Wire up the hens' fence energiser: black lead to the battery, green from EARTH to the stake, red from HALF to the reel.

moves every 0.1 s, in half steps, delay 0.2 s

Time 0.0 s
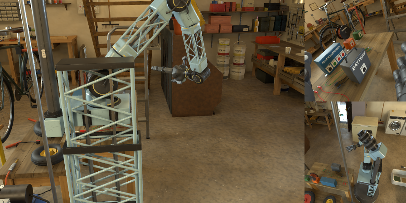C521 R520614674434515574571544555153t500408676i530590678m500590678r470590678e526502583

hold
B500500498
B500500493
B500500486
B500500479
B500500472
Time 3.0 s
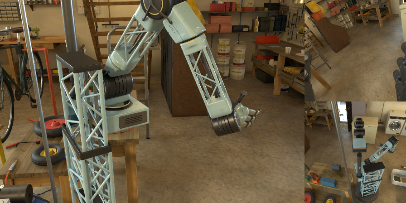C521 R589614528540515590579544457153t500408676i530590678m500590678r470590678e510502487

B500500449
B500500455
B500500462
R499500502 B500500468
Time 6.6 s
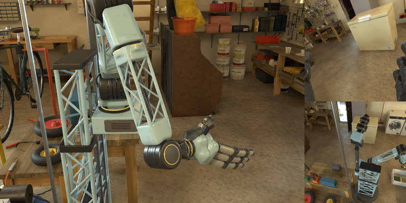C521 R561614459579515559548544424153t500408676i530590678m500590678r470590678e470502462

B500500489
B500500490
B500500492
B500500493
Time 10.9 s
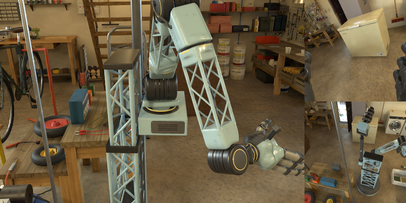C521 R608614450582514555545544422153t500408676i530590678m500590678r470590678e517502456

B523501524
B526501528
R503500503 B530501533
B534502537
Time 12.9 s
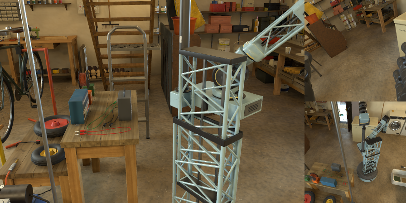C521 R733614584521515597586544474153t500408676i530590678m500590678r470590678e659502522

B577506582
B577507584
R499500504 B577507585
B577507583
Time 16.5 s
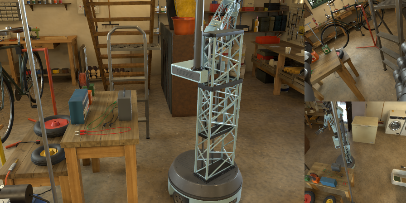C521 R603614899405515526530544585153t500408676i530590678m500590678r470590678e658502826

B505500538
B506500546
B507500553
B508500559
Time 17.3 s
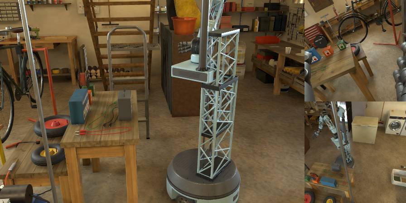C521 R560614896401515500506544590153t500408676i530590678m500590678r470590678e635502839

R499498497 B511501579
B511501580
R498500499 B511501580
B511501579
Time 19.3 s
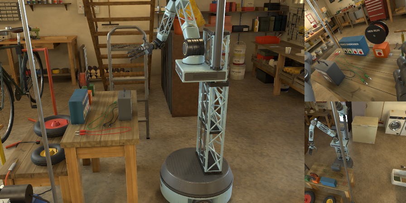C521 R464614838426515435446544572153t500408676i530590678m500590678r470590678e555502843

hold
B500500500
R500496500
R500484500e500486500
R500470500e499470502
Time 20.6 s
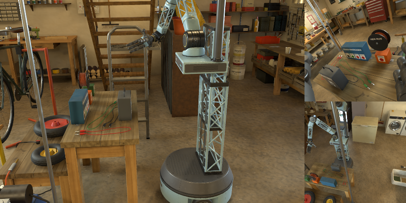C521 R464597838426515435446544572153t500408676i530590678m500590678r470590678e556487842

R500458500e499458502
R500458500e500458500
R501460498e499460502
R501460498e499458502
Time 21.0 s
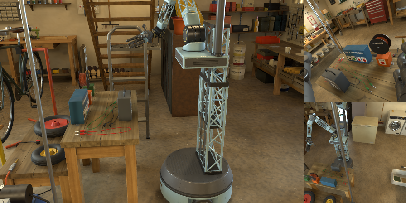C521 R464588838426515435446544572153t500408676i530590678m500590678r470590678e556478842

R500458500e499458502
R500462500e499460504
R500472500e497468507
R500486500e497484507
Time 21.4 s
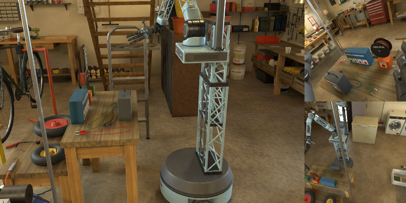C521 R464579838426515435446544572153t500408676i530590678m500590678r470590678e556469842

hold
hold
hold
hold
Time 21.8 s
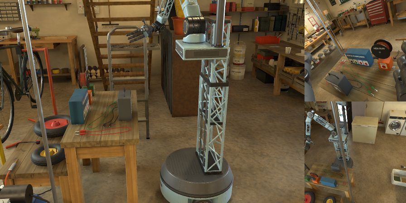C521 R464577838426515435446544572153t500408676i530590678m500590678r470590678e555465843

hold
Ri500504498r500504498
Ri500515493r500515493
Ri500524487r500524487
Ri500527483r500527483
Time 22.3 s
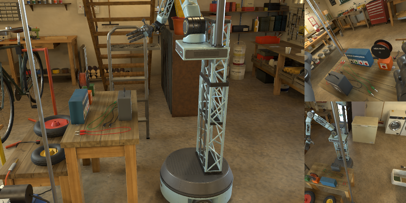C521 R464576838426515435446544572153t500408676i530592677m500590678r470592677e555465843

Ri500521485r500521485
hold
hold
hold
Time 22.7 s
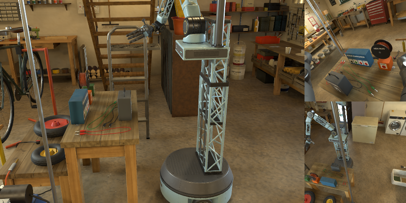C521 R464576838426515435446544572153t500407676i530622659m500590678r470622659e555465843

R495506490501496498500t500501500m500499500
R492512476502492494500t500504500m500496500
R485524456502486488500t500508500m500492500
R481536439505482482500t500510500m500490500
R477548420509476478500t500511500m500490500
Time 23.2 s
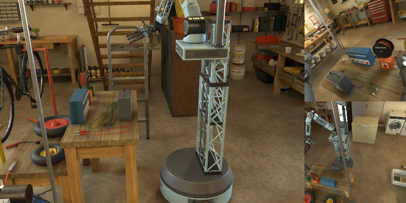C521 R464578835428516433444544570153t500409676i530625657m500588678r470625657e554465843

R476554412510470474500t500509499m500496499
R481556405513468473500m500496499
R485558404514468473500t500499500m500497500
R489558406519468473500t500499500
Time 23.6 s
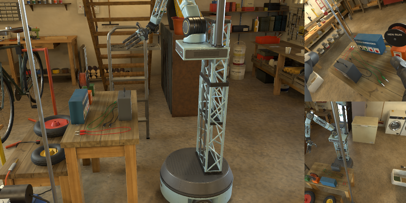C521 R460587820443529423440550563132t500421676i530625657m500577678r470625657e543465840

R493560405521466474500t500499500
R497560407525464475500t500506501i500498501m500488501r500498501
R500560410526464476500t500501500i500500499m500499500r500500499
R501560415529464479500t500504501i500500499m500495501r500500499e430498441
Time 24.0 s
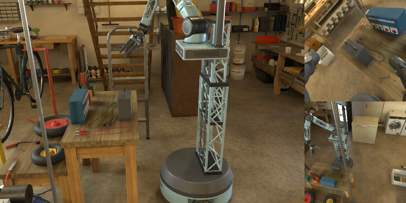C521 R458600800469546417437555554129t500422676i530625657m500574678r470625657e527466832

R503560415533464481500t500500499i500502499m500506499r500502499e444504455
R503558420534462483500e453508465
R504554422537460486500e452510464
R499552425540460492500e445508449
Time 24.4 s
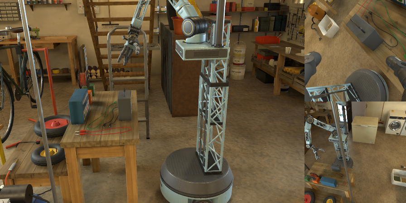C521 R459614782499565424432555548121t500425677i530624657m500569679r470624657e513467822

R494550425540460496500e440504434
R490546425539460500500e438504421
R486540424538460506500e440502411
R481534420537460510500e447502409
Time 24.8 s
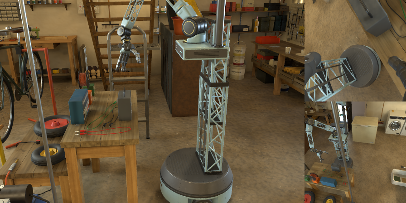C521 R460626767522581447423548541126t500424676i530625657m500573678r470625657e502469813

R478530412531460514500e450506412
R474526406525460518500e457510423
R474518400520462521500e463512430
R477514397514466520500e469506419
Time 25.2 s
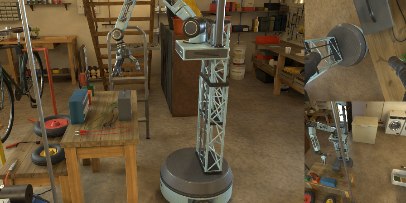C521 R456634751528593476410535528126t500424676i530625657m500574678r470625657e490471796

R480512396509468521500e475498403
R485522411510470519500e477500397
R489536429509476516500e477510399
R493552457508484512500e473522415
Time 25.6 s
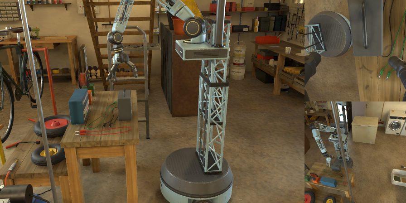C521 R451637730519598492402519507126t500424676i530625657m500574678r470625657e483472779

R496560477505490508500e470532433
R499556491
R501542498
R499522502
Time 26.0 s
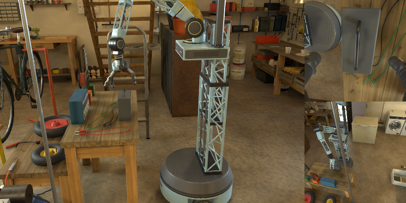C521 R449647719511599500401511494126t500424676i530625657m500574678r470625657e477477762

hold
R500500500
hold
Rt500503500m500499500
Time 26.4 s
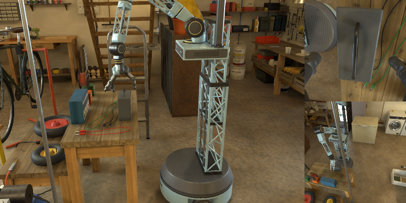C521 R449653719510599500401510494126t500424676i530625657m500574678r470625657e474480759

R500508500
R502522501502500501500t500510502i500498502m500486502r500498502
R504540500t500502500i500500499m500497500r500500499
R505554498t500503500m500497500
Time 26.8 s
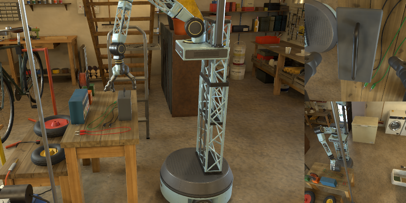C521 R449654719510599500401510494124t500426676i530625657m500573678r470625657e474481758

R504558500t500504499i500501499m500498499r500501499
R501556503t500507500
R500554500500500500500t500502500m500496500
R502554501t500502500m500496500
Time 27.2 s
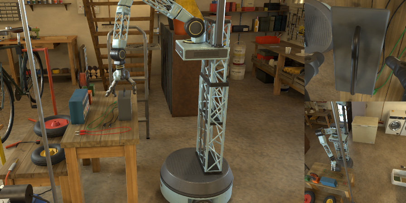C521 R450664719510599501401510494113t500431676i530621660m500567678r470621660e469488753

R500546500t500502500
R499534502
R502520501t500504500i500501499m500491500r500501499
Rt500516500i500498501m500474498r500498501
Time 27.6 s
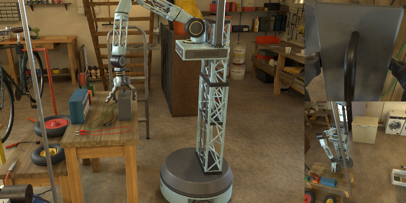C521 R450675719511599501401511494104t500434676i530623659m500562678r470623659e464496749

Rt500500499i500502498m500501500r500502498
Rt500497500m500501500
Rt500496500m500496500
Rt500514500i500502498m500472497r500502498
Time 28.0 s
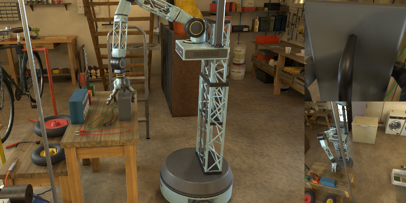C521 R449678719510599501401510494088t500443676i530619662m500554678r470619662e463498747

Rt500530497i500497502m500452489r500497502
R502500501t500536495i500494505m500443483r500494505
Rt500531495i500493505r500493505
Rt500535493i500495504m500442481r500495504
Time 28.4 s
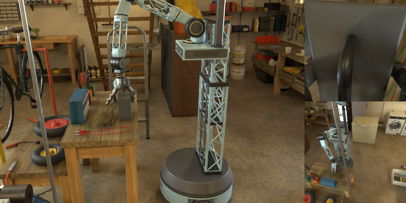C521 R449678719510599501401510494085t500445676i530619662m500553678r470619662e463498747

Ri500496503r500496503
Ri500499501r500499501
R506500502
R512500507
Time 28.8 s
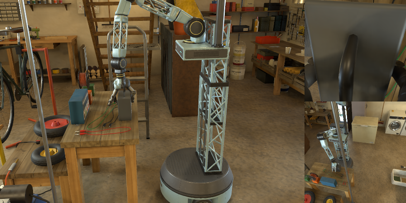C521 R450678719510600501401510494084t500446676i530609670m500553678r470609670e464498746

R525500514
R536500523
R548500531
R555500536
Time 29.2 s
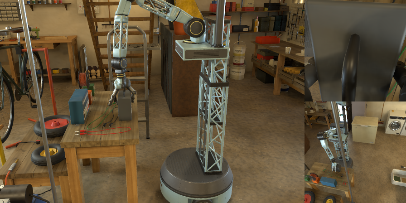C521 R450678719509600500401509494084t500448675i530608670m500555678r470608670e464497746

R551500535
R541500528
hold
R515500512e495504518
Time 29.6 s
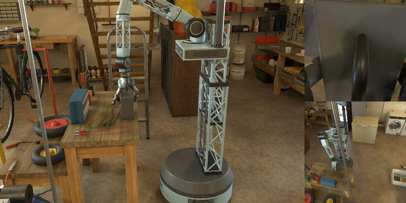C521 R457678723508600500401508493083t500454675i530608670m500560677r470608670e465495743

R512500509e495504519
hold
hold
hold
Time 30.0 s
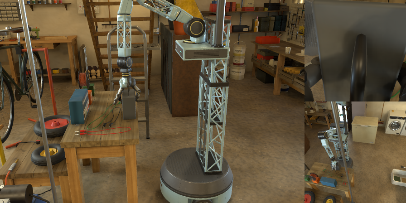C521 R458678724509600500401509493083t500453675i530608670m500559677r470608670e466495744

R512500509
R515500512
R518500513
R520500514
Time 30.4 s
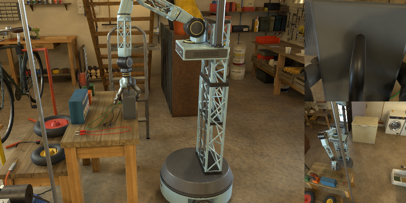C521 R459678724509600500401509494084t500452675i530608670m500559677r470608670e466495744

R518500513
hold
hold
hold
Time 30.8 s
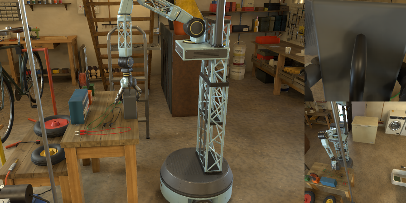C521 R460678725509600500401509493084t500452675i530608670m500559677r470608670e466495743

R505500504t500521496m500450490
R500500500t500507499m500482499
Rt500500501m500501500
R500498500
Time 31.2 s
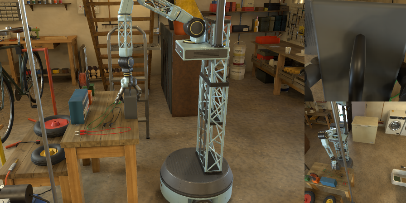C521 R461678726509600501401509494084t500452675i530608670m500559677r470608670e466495743

R498492499t500501500m500501500
R496482499t500501500m500501500
R496462499t500498500m500503500
R494444498t500493500i500505496m500506501r500505496
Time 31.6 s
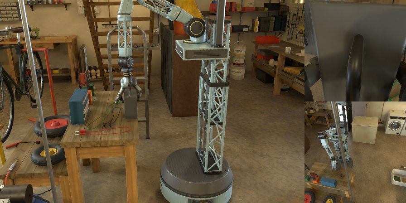C521 R461677726510599501401510494088t500449676i530608670m500561677r470608670e466495745

R495428492501500503500t500484500i500508494m500509501r500508494
R496422483502502505500t500498500i500516487m500496500r500516487
R498432467503502510500t500499500m500489500e547438473
R499450457503504514500t500501500e549450440
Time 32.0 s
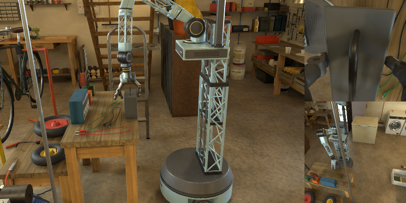C521 R460667725509600501401509494101t500442676i530612667m500566678r470612667e471486748

R496462454504504517500m500491500e550458414
R496474455503502514500t500497500i500501499m500491500r500501499e547470411
R496486460501502513500t500497500m500489498e540482413
R496494466499502513500m500488492
